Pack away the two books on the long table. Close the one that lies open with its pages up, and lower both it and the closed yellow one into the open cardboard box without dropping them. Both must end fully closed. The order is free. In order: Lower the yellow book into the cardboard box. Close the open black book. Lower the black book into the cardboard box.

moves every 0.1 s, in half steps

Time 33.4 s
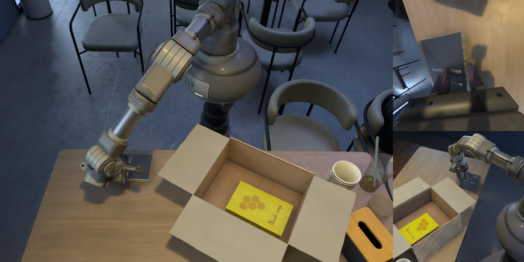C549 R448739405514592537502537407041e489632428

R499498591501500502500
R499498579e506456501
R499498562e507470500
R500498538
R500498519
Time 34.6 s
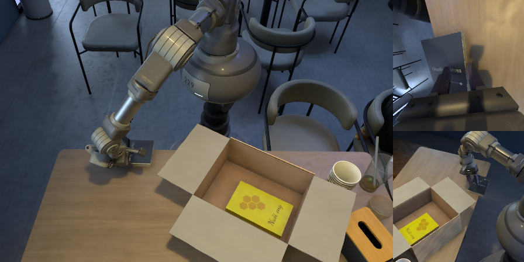C549 R447738420513592537502537407041e490623428

R501462483493500500540
R500454486478502500540
R501450497460504497540
R503446512442504492532
R505450526432506487500
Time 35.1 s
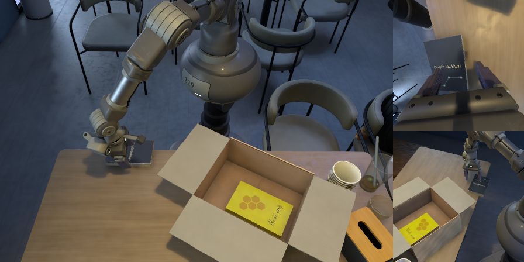C549 R448729419516598516501515401081e487608432

R505456537425508484500
R505466544424510482500
R505472552424512482500
R505482556424512482500
R504490562424514482500
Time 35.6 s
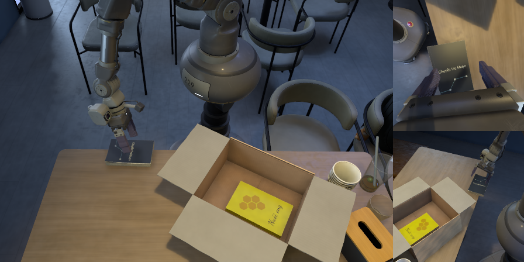C549 R449724429526590466494466406094e458592467

R500502567423518488500
R498512570422522493500
R495526570421524503500e441676827
R492538565425524517500e498720822
R488548544430524528500
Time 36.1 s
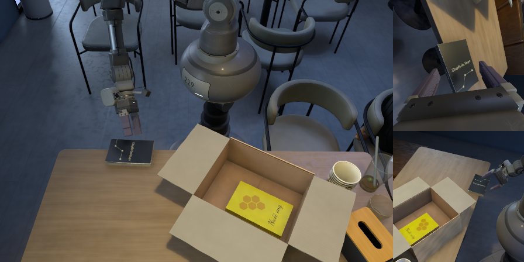C549 R449730443519562424484425435094e439617527

R485548514434524538500
R485538484437520538500
R489524460441516533500
R490512452447512525500
R495502451455508515500
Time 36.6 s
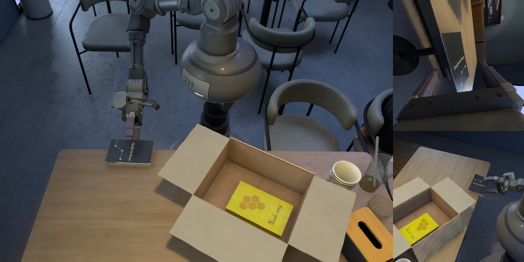C549 R447735439501531405497405469094e453659557

R498500463468506509500
R500498478
hold
hold
hold
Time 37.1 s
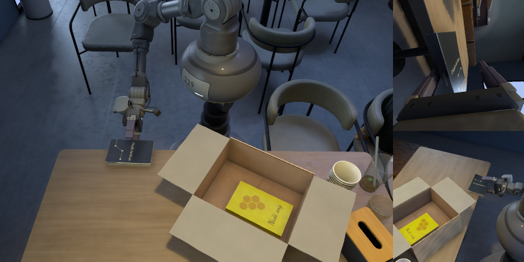C549 R447735435497518402500402482094e457669555

R500500500499500498460
R500500500499500498460
R500500500500500500460
hold
hold
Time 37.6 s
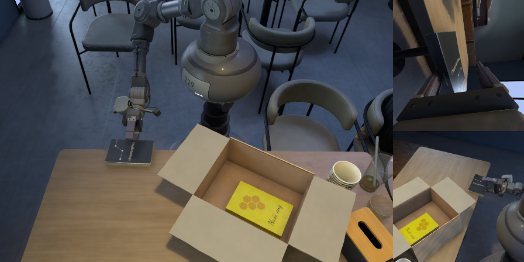C549 R447735435497517402500402483068e457669555

R500500500500500500460
R500498500500500500460
R500498500500500500460
R502498499500500500460
R502500499500500500461
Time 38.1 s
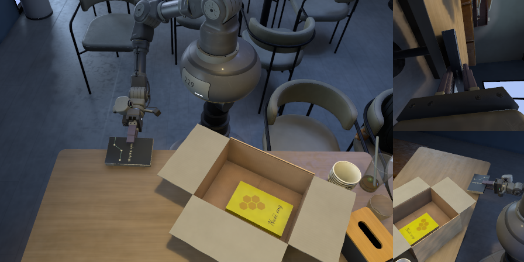C549 R447735435497517402500402483023e457669555

hold
hold
R500496500
R502478496503498501500
R503454491503496501500
R509420485503490501500
